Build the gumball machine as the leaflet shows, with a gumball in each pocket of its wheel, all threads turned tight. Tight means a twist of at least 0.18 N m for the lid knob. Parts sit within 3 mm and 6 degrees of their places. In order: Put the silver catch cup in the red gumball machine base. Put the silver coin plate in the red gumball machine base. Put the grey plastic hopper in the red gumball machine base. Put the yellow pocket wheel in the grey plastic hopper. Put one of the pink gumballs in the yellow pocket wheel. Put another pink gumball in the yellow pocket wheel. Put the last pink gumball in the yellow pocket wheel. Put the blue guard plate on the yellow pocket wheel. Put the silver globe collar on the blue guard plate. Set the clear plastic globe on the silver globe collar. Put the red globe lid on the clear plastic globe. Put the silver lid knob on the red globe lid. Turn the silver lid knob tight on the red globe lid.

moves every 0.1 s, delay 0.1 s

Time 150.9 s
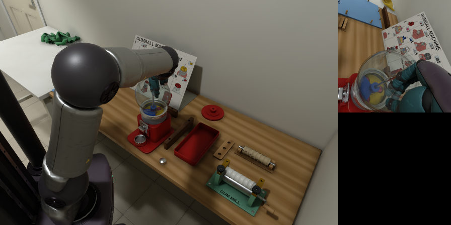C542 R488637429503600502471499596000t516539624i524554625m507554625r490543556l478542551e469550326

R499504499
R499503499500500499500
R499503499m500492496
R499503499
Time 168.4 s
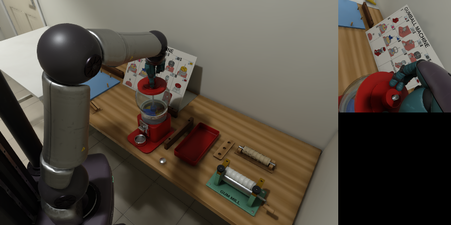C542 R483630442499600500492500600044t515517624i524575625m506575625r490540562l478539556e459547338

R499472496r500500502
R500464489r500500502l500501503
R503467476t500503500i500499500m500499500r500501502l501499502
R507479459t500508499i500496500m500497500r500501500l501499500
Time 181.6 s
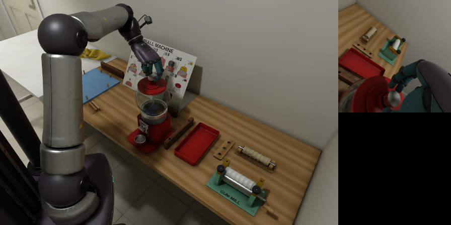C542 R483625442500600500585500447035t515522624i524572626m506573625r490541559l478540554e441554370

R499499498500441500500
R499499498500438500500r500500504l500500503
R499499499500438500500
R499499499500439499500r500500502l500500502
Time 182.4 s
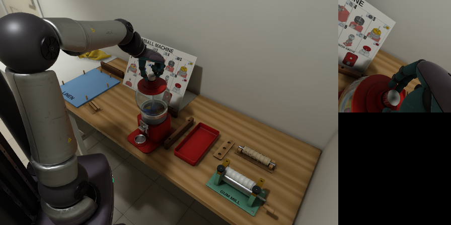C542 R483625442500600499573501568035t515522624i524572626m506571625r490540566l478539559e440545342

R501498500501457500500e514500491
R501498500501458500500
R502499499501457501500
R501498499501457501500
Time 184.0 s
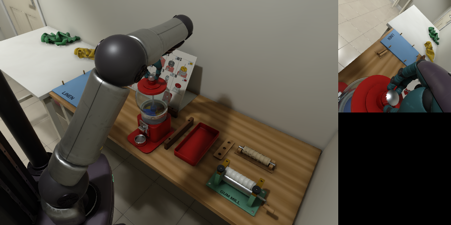C542 R483624442500600500414500551024t515527624i524565626m506566625r490540566l478539559e477557350

R499499499500502500500m500495500
R500500499500503500500t501505499i499495499m500499500
R500500498500508500500t501512498i499492499m500498499r500500498l501500499
R500499498500517500500t501513497i499492499m500498498r500500497l501500497
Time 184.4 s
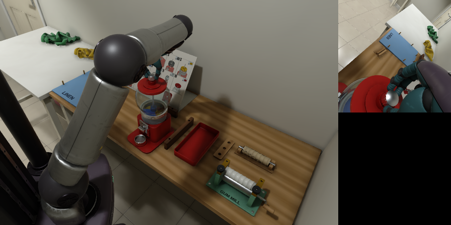C542 R483625442500600500416500555022t515527624i524564626m506564625r490540566l479539559e476557350

R499499498500531500500m500497498
R499499499500545499500r500500497
R499500499500555499500t503510498i498492498r500500497l500500498
R499500499500559499500l500500498
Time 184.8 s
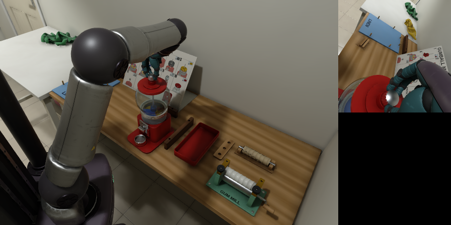C542 R483625442500600499451501587021t513528624i525563626m506564625r490540562l479539556e464550343

R499499499501558500500r500500497l500501498
R500499499501552500500t504512497m500497499l501501498
R500499499501547500500t504514497i499492498m500496499r500501497l500501498
R499500499500544499500t504516496i498491497m500495498l500501498
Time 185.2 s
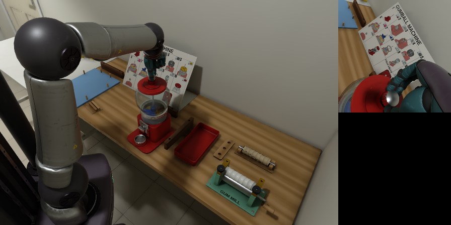C542 R483625442500600499514501599021t513528624i524563626m506563625r490540559l479540553e448545338

R499500499500542499500t504514496i498492497m500496498
R499500499500541500500t504515496i498491497r499501498l500501498e481499505
R499499499500543500500
R499499499500545499500m500495499r500501499
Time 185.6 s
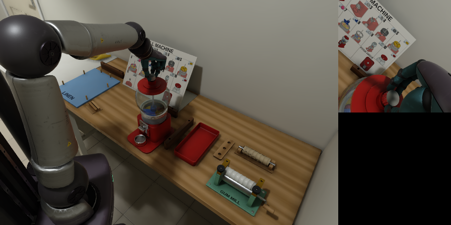C542 R483625442499600499555501584020t513528624i524563626m506563624r490541557l478542551e442544338

R500499500500548499500t505515496r500502499
R500499500500553499500
R500500500500558499500
R500500500499561499500
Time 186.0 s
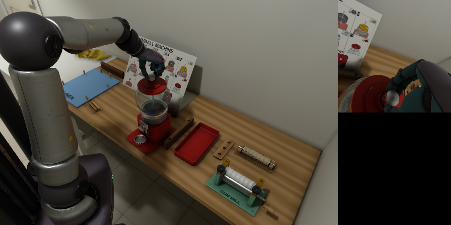C542 R483625442499600500592501539020t513528624i524563626m506563625r490543556l478542551e440545344

R500500500499562499500
R500500500499562500500
R499500499499559500500
R499500499499550500500
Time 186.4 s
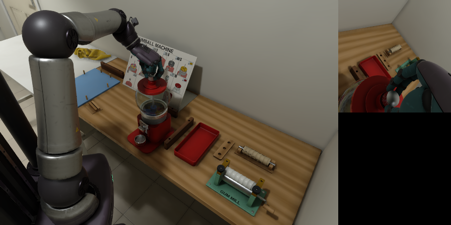C542 R483625442500600500591500458020t513528624i524562626m506563625r490543556l478542551e441552366

R499500499499538500500t507516496m500495498
R500499500499523501500
hold
R500500499
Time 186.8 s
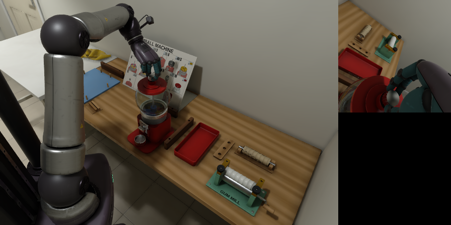C542 R483625442500600500572500431020t513528624i524563626m506564625r490543556l478542551e442556374

hold
hold
Rt504511497i499493498m500496498
R500499500500501500500t501503500i500498500m500499500
Rt500499500i500501500m500501500
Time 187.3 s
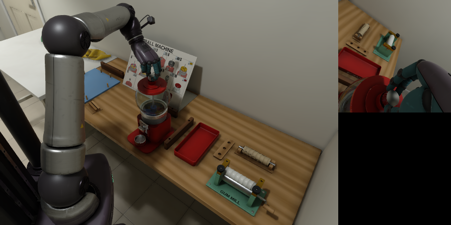C542 R483625442500600500571500429021t514528624i525563626m506564625r490543556l478542551e442557375

R500500500500499501500t500497500i500504500m500504500
R500500499500490501500t500495500i500507500m500505500
R499500499500478501500t501494500i499508500m500507500r500499502l500499501
R499499498500462500500t501497500r500498506l500498505
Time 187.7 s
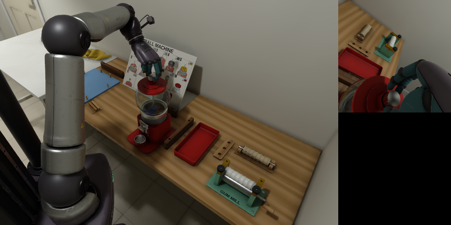C542 R483625442500600500575500434029t513524625i525568626m506568625r490543556l478542551e442557374

R499499498500449500500i499502499m500502500r500498505l500498504
R499499498500441500500r500497505l501499506
R499499498500439500500r500498503
R499499498500438500500t501500500r500499503l501500504
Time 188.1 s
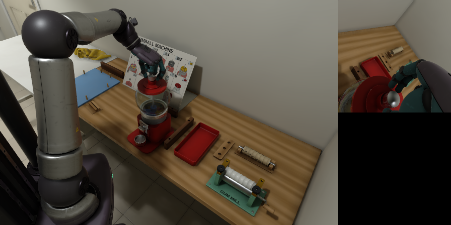C542 R483625442499600500600501498035t514522625i524572625m506571625r490539562l479540557e441548356

R499499499500439500500l500500502
R499499499501443500500r500500502
R499499499501449500500r500501501
R500499499501453500500r500501501
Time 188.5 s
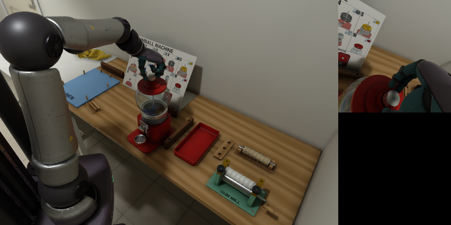C542 R483625442500600499578501563035t515522625i524572625m506571625r490539565l478539559e441545342

R500499499501456500500r500501501
R501499499501459500500
R501499498501460500500e516501496
R501499499501458500500
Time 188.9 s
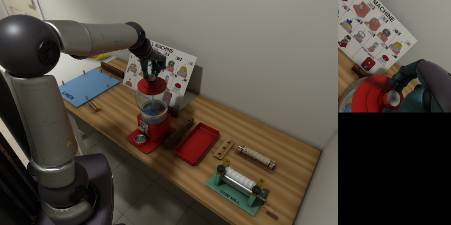C542 R483625442500600499542501591035t515522625i524572625m506571625r490540566l478540559e442544339

R501498499501456500500
R500498500501453501500
R500499499501447501500
R500499499501441501500
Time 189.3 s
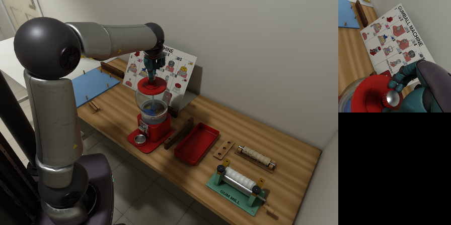C542 R483625442501600499490501599035t515522625i524572625m506571625r490540566l478540559e450545339

R500499499501438500500
R500499499501442500500
R500500498500452501500
R500500497500466501500t500506500i500496500m500495500
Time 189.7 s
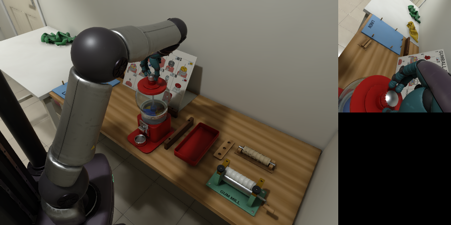C542 R483625443501600501428500569035t515522625i524572625m506571625r490540566l478540559e468552346

hold
Ri500496500m500495500
Rt500505500i500496500m500495500
Rt500500499i500496500m500495500
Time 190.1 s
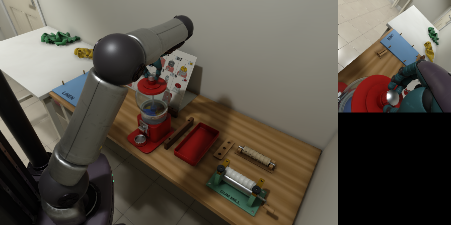C542 R483625442500600501414499551024t515527625i524566625m506565626r490540566l478540559e476557351

R499499499500501500500i500496500m501500500
R499499499500502499500t500503499i499500500m500499499
R500499499500503499500t501510498i499499499m500497498r500500499l501500499
R500499499500508500500t501515497i499496499m499493498r500500497l501500497
R499499499500516500500i500495499
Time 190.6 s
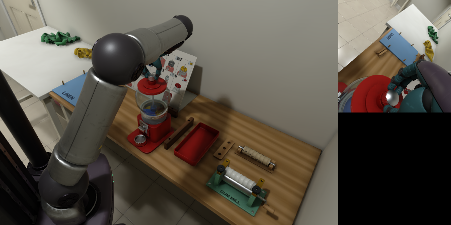C542 R483625442500600500415500553023t515527624i523566625m506565625r490540566l479540559e475556350

R498499499500529500500i500494499r500500497
R498499499500543500500r500500497l500500498
R498499499500554500500t502514497l500500498
R499500499500560500500t503515496i499495498m500495498r500500497l500501498
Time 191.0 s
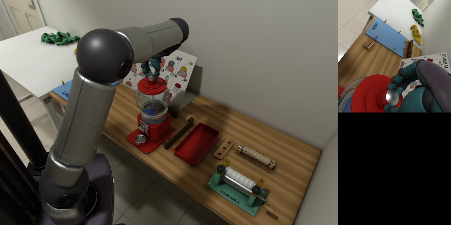C542 R483625442500600500435500576021t514528624i524565625m506563625r490540562l479540556e468552346

R499500499500559499500r500500497l500501498
R499499499501553499500l500501498
R498499499501548499500
R498499499501544500500r500501498l500501498
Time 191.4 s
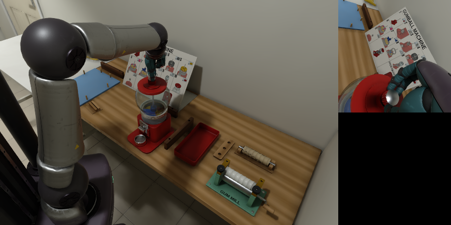C542 R483625442500600499499501600020t514529624i524565625m506563625r490540559l479541553e451545339

R498499500501542500500
R498500500501541500500e481498505
R499500500500542499500i499494499r499501499
R499499500500545499500
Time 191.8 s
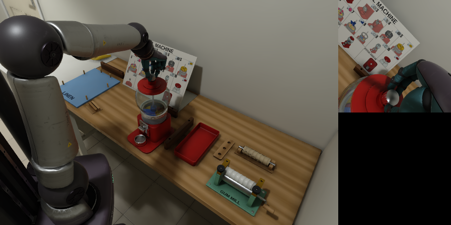C542 R483625442499600500554501584020t514529624i524565625m506563625r491541557l478542551e441544339

R499499501500548499500
R500499501500552499500t504514496r500502499
R500500501500557499500
R500499501499560498500e497513549
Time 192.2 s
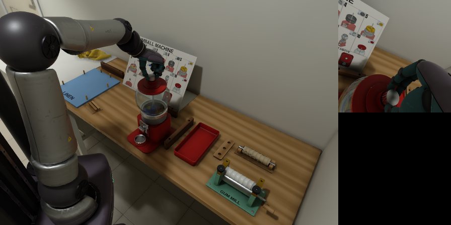C542 R483625442499600500588501548020t513529624i524565625m506564625r490542556l478542551e440545344

R500499500499562498500
R500499500499562499500
R500500500499560499500t505515496
R500500500499551499500
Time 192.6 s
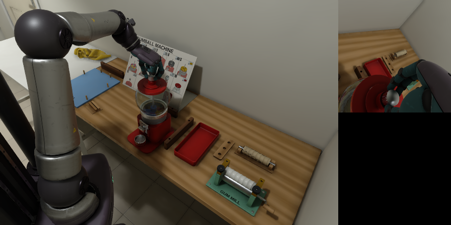C542 R483625442499600500595501468021t513529624i524564625m506564625r490543556l478542551e439552366

R500500500499540499500
R500499499500524500500
R501499499500512500500
hold
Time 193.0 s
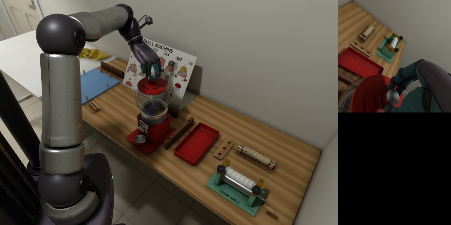C542 R483625442500600500573500432021t514529624i524565625m506564625r490543556l478542551e440556374

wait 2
Rt503507499i499497499m500497499
Rt500501500i500500501m500499500
R501500499500501500500t500498500i500502500m500502500
R501500500500499500500t500496500i500504500m500504500
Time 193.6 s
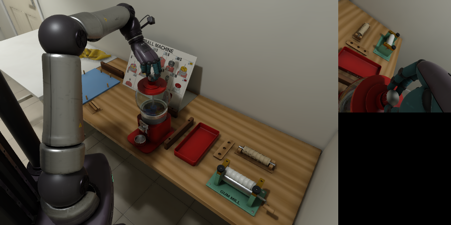C542 R483625442500600500571500429022t513528625i524566626m505564626r490543556l478542551e440557375

R501500500500490500500t501494500i500507500m500507500r500499502l500499501
R500499499500478500500t502495500i500505500m501507500r500498506l500500503
R499499498500462500500t501497500i500502500m501504500r500499504l500499503
R499499498500449500500t501500500r500497504l501498506
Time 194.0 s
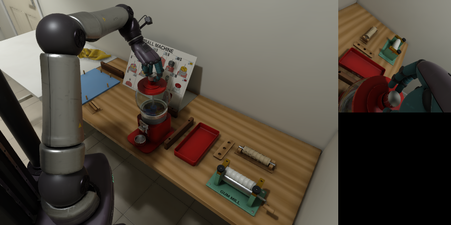C542 R483625442500600500581500441035t514522625i524572626m506572626r490541559l478541553e440555373

R499499498500441500500m500499500r500499505
R499499498500439500500
R498499499500438499500r500501503l500500502
R499499499501439499500r500500502
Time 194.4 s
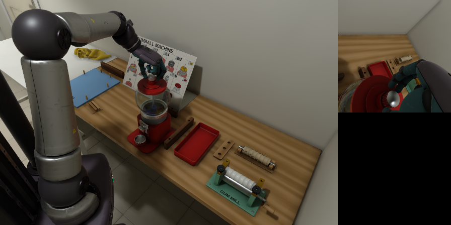C542 R483625442499600499600501507034t515522625i524571626m506571625r490540564l479539558e439548357

R499499499501443499500l500500501
R500499498501448500500
R500499499501453500500
R501498499501456500500
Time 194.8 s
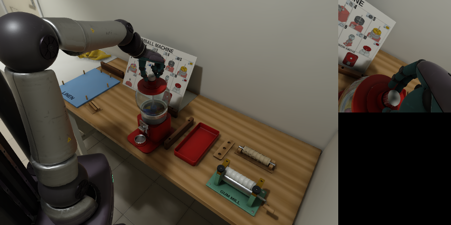C542 R483625442500600499573501568034t515522625i524571626m506571625r490540566l478539559e440544342

R501498499501458500500e515500490
R501498499501458500500
R501499499501457500500
R500498499501455500500
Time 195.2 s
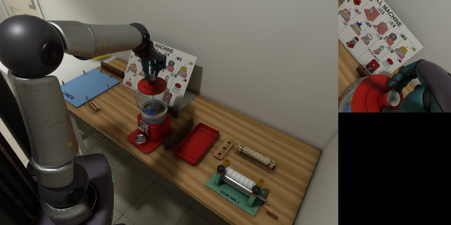C542 R483625442501600499524501597034t515522625i524571626m506571625r490540566l478539559e445544338

R500499499501452501500
R500499499501446501500
R500499499501441501500
R500499499501438501500
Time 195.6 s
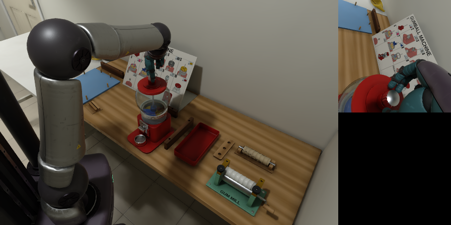C542 R483625442501600499471501596034t515522625i524571626m506571625r490540566l478539559e455546340

R500499499500443501500
R500499498500453501500
R500500498500468500500t500505500i500494500m500495500
R499500498500483500500
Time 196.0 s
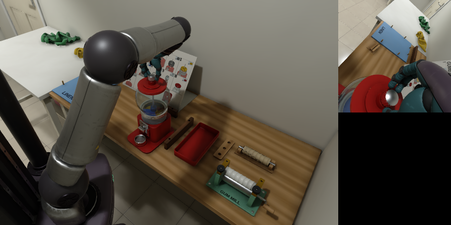C542 R483625442500600501419500559034t515522625i524571626m506571625r490540566l478539559e472554348

Rt500505500i500494500m500495500
Rt500505500i500494500m500494500
R499499499500501500500t500500499i500499500
R499499499500502500500m500494500
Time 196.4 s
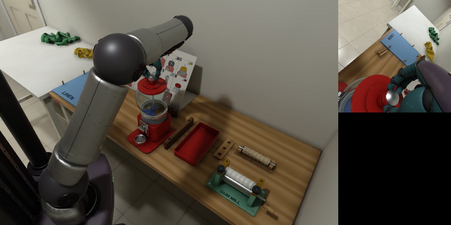C542 R483625442500600501414500551023t515527625i524565626m506564626r490540566l478539559e476557351

Rt501505499i499496499m500498499
R500499498500503500500t501512498i499493498m500497498r500501498l501500498
R500499498500508500500t501513497i499493498m500497497r500500497
R500499498500517500500t501511497i499493498m500496497l501500497
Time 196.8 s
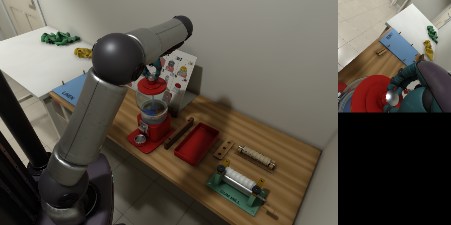C542 R483625442500600500416500554021t515528624i524564626m506564626r490540565l479539558e476557350

R499499499500531500500m500495498r500500497
R499499499500545499500t502511498r500500497l501500497
R499499499500555499500r500500497
R499499498500559500500r500500497l500500498
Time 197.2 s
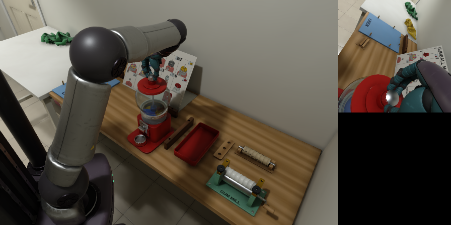C542 R483625442500600500443500582021t514528624i524564626m507564625r490540561l479539555e468552345

R499499498501558500500t502512497i499493498m499495498r500500497l500500498
R499499499501552500500t503514496i499492498m499494498
R499499499501547499500t503515496i498491498r500501498l500501498
R499499499500544499500
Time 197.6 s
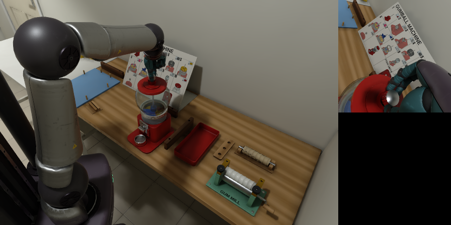C542 R483625442500600499514501599020t514528624i525564626m506563625r491540558l479539553e448545338

R499500499500542499500
R499500500500541500500m500493497r499501499l500501499e483499506
R499500499500542500500
R499499500500544499500
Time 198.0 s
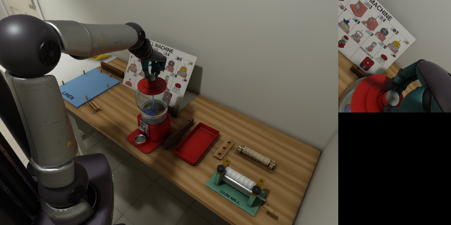C542 R483625442499600500555501583020t514528624i524564626m506563625r490541557l479541551e442544338

R499499500500548499500r500502499l500501500
R499499500499553499500
R500500500499558499500
R500500500499560499500
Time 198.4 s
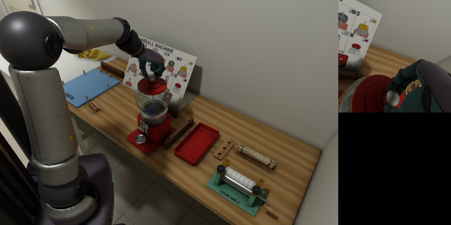C542 R483625442499600500595501530020t514528624i524563626m506563625r490543556l478542551e440546348

R500499500499561499500e498518555
R499499499499562499500
R499500500499560499500
R499500500499550499500
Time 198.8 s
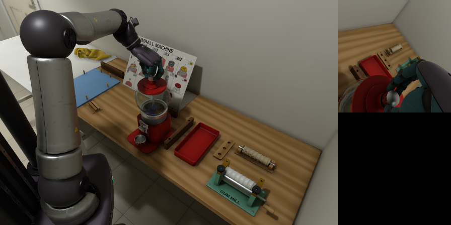C542 R483625442500600501591501458020t513528624i524563626m506563625r490543556l478542551e440552366

R499499500499538500500t505515496m500494498
R499499499499522501500
hold
R500500499499503500500
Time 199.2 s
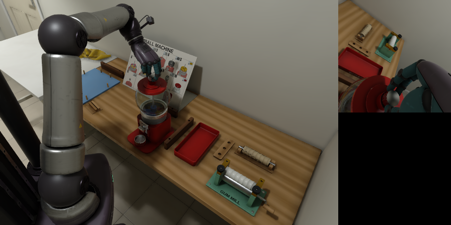C542 R483625442500600501571501430020t513528624i524563626m506564625r490543556l478542551e441557374

R500500500499501500500
hold
hold
Rt504511497i499494498m500495498
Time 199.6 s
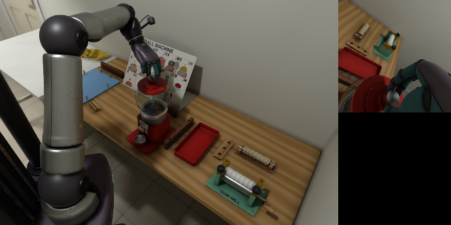C542 R483625442500600500571500429021t514528624i524564626m506564625r490543556l478542551e441557375

Rt501503499i500498499m500499499
Rt500499500i500501500m500501500
Rt500497500i500503500m500503500
R499499499499490500500t501495500i500506500m500505500
R499499499499478500500t502493500i500508500m500507500r500499502l500500503
R499499498500462501500t501496500i500505500r500498506l500498505
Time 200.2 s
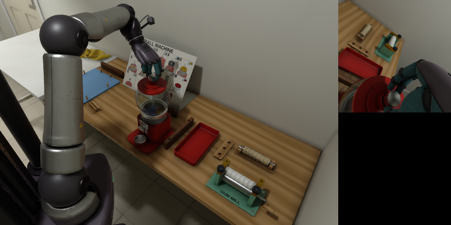C542 R483625442500600500575500434029t514524624i524568626m506568625r490543556l478542551e441557375

R499499498500449501500t501499500m500502500r500499504l500499503
R499499498500441500500r500497504l501498505
R498499498500438499500r500498504
R499499498501438499500
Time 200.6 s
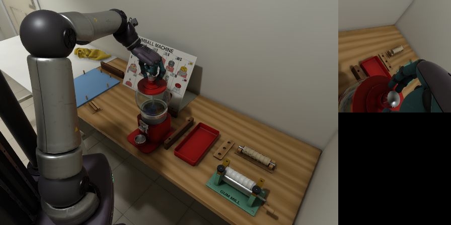C542 R483625442499600499600501498035t515522624i524572626m506571625r490539562l479539558e440548356

R499499498501439500500l500500502
R499499499501443500500r500501502
R500499499500448500500
R500499499501453500500
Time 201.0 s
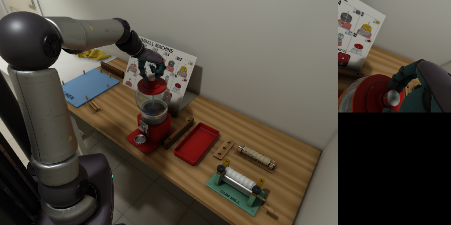C542 R483625442499600499578501563035t515522624i524572626m506571625r490540565l478539560e440545342

R501499499501457500500
R501499499501459500500e513500491
R501499499501459500500
R501499499501458500500
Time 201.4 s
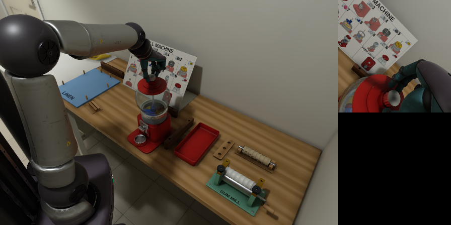C542 R483625442500600499542501591035t515522624i524572626m506571625r490540566l478539560e442544339

R500498499501457500500
R500498500501453500500
R500499499501447501500
R500499499501441501500
